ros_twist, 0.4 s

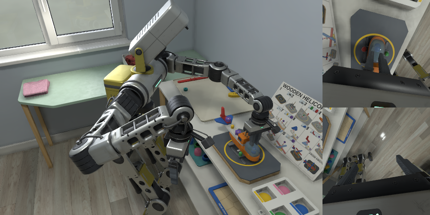R 330 -399 340, 0 0 -100, 0 -100 0, 110. L 561 13 135, 0 0 -100, -78 -62 0, 14. Base. Camera 476 -904 917, -30 77 -57, 94 34 -4

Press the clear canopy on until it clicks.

right_twist: {linear: {x: 0.000, y: 0.000, z: -0.001}, angular: {x: 0.00, y: 0.00, z: 0.00}}
right_gripper: {position: 0.110}
left_twist: {linear: {x: -0.003, y: 0.001, z: 0.006}, angular: {x: 0.00, y: 0.00, z: 0.00}}
left_gripper: {position: 0.014}
cmd_vel: {linear: {x: 0.000, y: 0.000}, angular: {z: 0.000}}
